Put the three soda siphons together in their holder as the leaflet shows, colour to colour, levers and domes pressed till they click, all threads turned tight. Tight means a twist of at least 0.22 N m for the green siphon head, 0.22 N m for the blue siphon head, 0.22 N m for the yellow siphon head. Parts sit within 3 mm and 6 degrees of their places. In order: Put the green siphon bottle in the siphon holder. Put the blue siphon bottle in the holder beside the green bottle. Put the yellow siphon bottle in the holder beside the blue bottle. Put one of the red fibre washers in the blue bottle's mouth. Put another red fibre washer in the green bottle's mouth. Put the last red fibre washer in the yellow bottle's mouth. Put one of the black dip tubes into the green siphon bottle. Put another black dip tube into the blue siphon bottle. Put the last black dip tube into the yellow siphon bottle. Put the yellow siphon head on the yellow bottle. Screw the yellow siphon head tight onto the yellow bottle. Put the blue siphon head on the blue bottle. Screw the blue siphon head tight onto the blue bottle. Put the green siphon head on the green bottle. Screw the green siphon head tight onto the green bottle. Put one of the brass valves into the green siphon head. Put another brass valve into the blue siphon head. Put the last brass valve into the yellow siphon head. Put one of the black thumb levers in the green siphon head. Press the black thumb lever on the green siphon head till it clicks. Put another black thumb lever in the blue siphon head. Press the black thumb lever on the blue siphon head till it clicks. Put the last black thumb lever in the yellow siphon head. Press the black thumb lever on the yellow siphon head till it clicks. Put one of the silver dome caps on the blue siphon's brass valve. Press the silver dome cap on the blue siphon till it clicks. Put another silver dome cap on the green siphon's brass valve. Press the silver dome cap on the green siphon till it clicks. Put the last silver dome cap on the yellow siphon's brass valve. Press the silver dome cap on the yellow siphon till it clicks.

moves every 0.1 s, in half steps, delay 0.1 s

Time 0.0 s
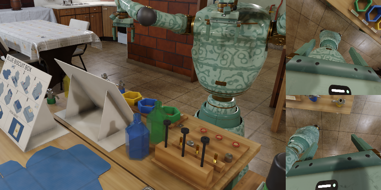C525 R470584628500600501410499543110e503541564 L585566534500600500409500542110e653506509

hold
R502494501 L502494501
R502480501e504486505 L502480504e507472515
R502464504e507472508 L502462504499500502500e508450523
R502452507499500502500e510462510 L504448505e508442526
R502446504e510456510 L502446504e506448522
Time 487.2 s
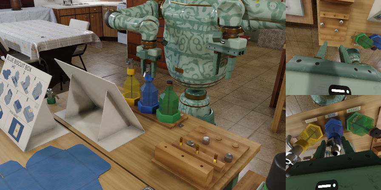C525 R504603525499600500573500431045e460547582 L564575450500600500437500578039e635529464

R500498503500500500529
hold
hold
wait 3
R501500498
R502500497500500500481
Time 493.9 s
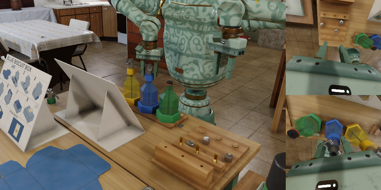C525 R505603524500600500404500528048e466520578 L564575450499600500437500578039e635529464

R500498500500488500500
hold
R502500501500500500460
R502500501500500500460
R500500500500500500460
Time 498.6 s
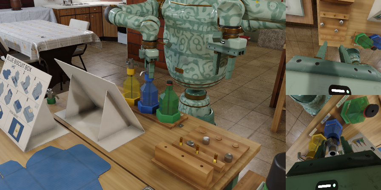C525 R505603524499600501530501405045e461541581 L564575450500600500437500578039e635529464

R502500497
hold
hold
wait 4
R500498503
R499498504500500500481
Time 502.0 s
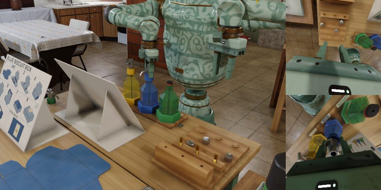C525 R505603525500600500530500404041e461542581 L564575450500600500437500578039e635529464

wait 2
R500498500500502500490
R500498500500506500500
R502500501500510500500
R502500501500518500500
R499500502500550500500
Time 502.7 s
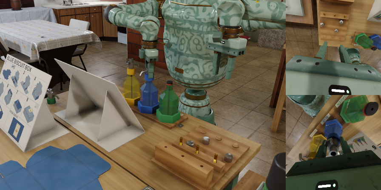C525 R505603525500600500524500403040e461541581 L564575450499600500437500578039e635529464

R500500503500582500500
R502500501500598500500e502474497
R500500500500600500500
R500500500500602500500
R502500501500596500500
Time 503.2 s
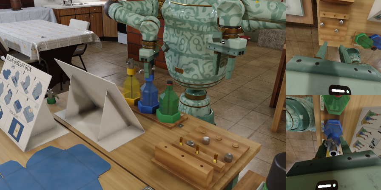C525 R505603525500600500448500415040e461535580 L564575450500600500437500578039e635529464

R500500500500560500500
R500500500
hold
R500500500500500500500
R500500500500500500510
R500500500500500500504
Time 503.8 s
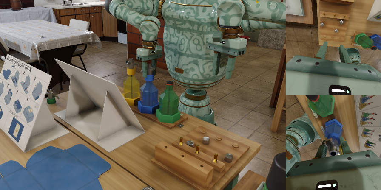C525 R505603525500600500421500439040e462530580 L564575450500600500437500578039e635529464

hold
hold
R502498501500500500531
R500498500
R498500499
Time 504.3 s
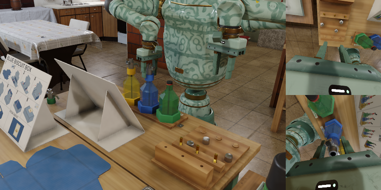C525 R505603525500600500421500439065e462530580 L564575450500600500437500578039e635529464

R497500498
hold
R498498499
hold
hold
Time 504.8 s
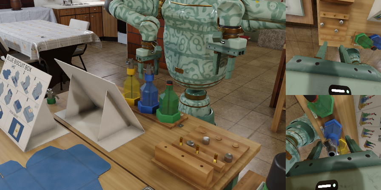C525 R504603524500600500421500439075e462530580 L564575450500600500437500578039e635529464

hold
hold
R502500501500500500467
hold
hold
hold
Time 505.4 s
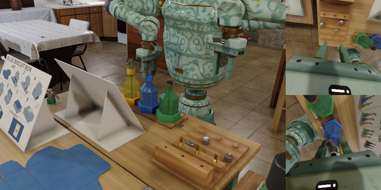C525 R504603524500600500421500439042e462530580 L564575450499600500437500578039e635529464

R499498502500500500533
hold
hold
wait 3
R502500501
R503500502500500500481
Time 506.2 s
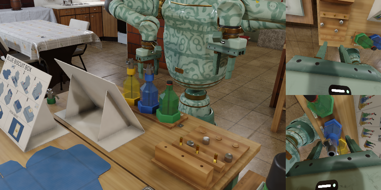C525 R504603524500600500421500439075e462530580 L564575450500600500437500578039e635529464

hold
R503498502
R503498502500500500492
hold
hold
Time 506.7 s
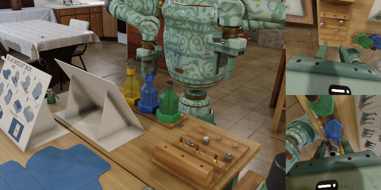C525 R505603524500600500421500439048e462530580 L564575450500600500437500578039e635529464

R500500500
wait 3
R502500501500500500497
R500500500500500500496
R500498500500500500497
hold
R500498500499500502497
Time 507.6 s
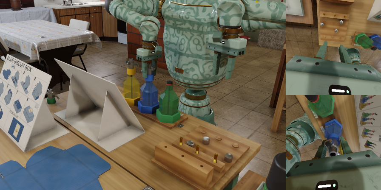C525 R505603524500600501421500439042e462530579 L564575450500600500437500578039e635529464

hold
hold
hold
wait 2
R499500502500504500490
R499500502500508500490
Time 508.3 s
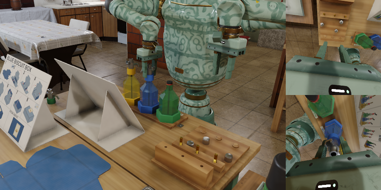C525 R505603524499600500420500439041e463530579 L564575450499600500437500578039e635529464

R500500500500510500490
R500500500500510500500
R502500501500512500500
R500500500500520500500
R499500502500552500500
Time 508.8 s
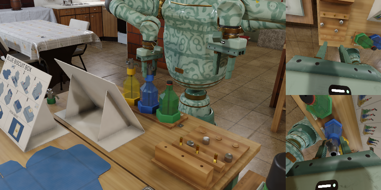C525 R505603524499600500414500448040e463529579 L564575450500600500437500578039e635529464

R499500502498580499500
R502500501500560500500
R502500501500524500500
R500500500500508500500
R499500502500504500500
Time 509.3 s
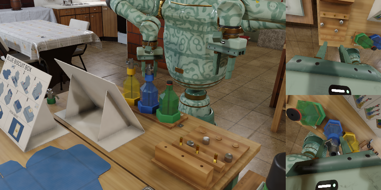C525 R505603524499600500401499489040e464524579 L564575450500600500437500578039e635529464

R500500503500502500500
hold
hold
R500500500500504500500
R500500500500508500500
R500500500500512500500
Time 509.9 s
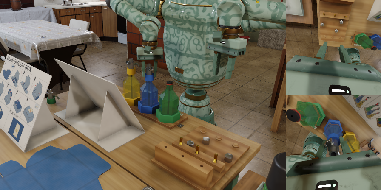C525 R505603524499600500400499491040e464524579 L564575450500600500437500578039e635529464

R500500500500512500500
R500500503500510500500
R500500503500510500500
R500500500500510500500
R500500500500510500500
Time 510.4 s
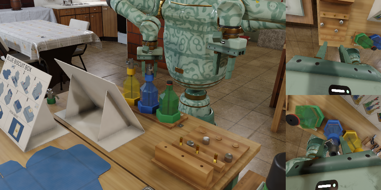C525 R505603524499600500400499501040e465523579 L564575450500600500437500578039e635529464

R500500503500510500500
R502500501500510500500
R500500500500510500500
R500500500500510500500
R502500501500510500500
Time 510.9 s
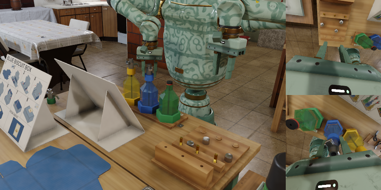C525 R505603524499600500401499511040e465522578 L564575450500600500437500578039e635529464

R500500503500510500500
R500500503500510500500
R500500500500512500500
R500500500500512500500
R502500501500510500500
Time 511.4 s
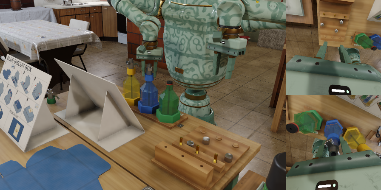C525 R505603524499600500402499520040e466521578 L564575450500600500437500578039e635529464

R502500501500510500500
R502500501500510500500
R502500501500510500500
R502500501500510500500
R502500501500510500500
